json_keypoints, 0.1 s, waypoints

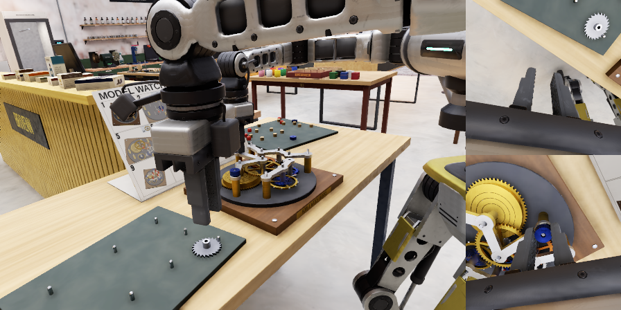R 501 -160 96, 0 0 -100, 36 -93 0, 21. L 548 265 167, 0 0 -100, -40 -92 0, 22. Base. Camera 506 600 363, 1 -93 -36, -100 1 -7
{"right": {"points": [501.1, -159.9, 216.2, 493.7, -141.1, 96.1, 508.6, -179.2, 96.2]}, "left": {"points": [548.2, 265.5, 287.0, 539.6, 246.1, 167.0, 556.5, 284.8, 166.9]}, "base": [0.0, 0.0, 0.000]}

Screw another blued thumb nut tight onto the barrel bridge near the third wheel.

{"right": {"points": [500.9, -160.0, 215.3, 505.1, -151.3, 95.3, 496.3, -169.2, 95.3]}, "left": {"points": [548.3, 264.4, 286.5, 539.8, 245.0, 166.5, 556.7, 283.7, 166.5]}}
